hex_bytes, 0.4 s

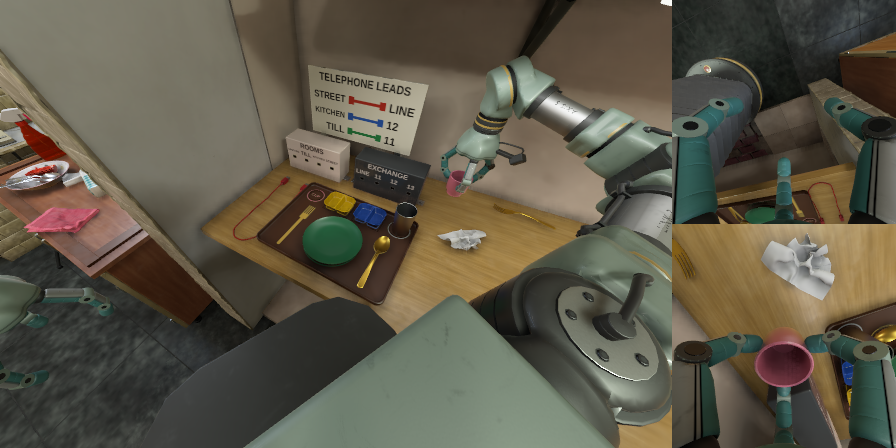R 340 388 494, 0 100 0, -99 0 -14, 52, tips 0 -34 138, 29 17 138, -29 16 138. L -451 395 107, 0 100 0, -94 0 33, 101, tips 0 59 147, 51 -30 147, -51 -29 147. Base. Head -31 49. Camera 1327, 0 75 66, 100 0 0

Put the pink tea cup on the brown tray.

85B9FD7AF800800800BDE800800800800800800800800800800800800800800800491800800800800800800800800800800800800800800
